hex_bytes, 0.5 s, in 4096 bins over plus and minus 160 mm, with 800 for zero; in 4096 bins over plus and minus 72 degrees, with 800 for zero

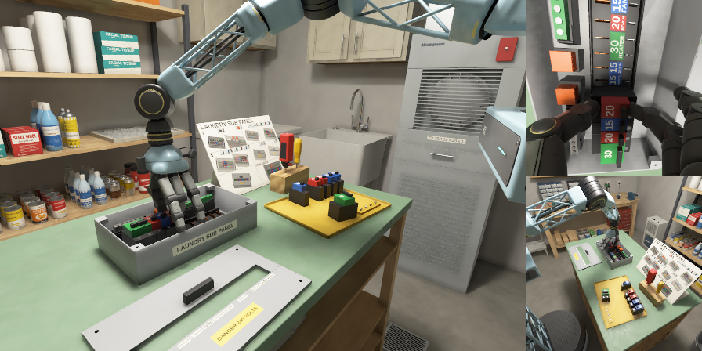R -240 332 712, 6 100 -7, 74 -9 -67, 40, tips 0 -34 176, 30 95 176, 0 29 175, -30 98 175. Camera 424, 0 31 95, 100 -1 0

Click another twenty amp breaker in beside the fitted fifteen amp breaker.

7F980676C800800800BB98006298BE800800800800A53928800800800
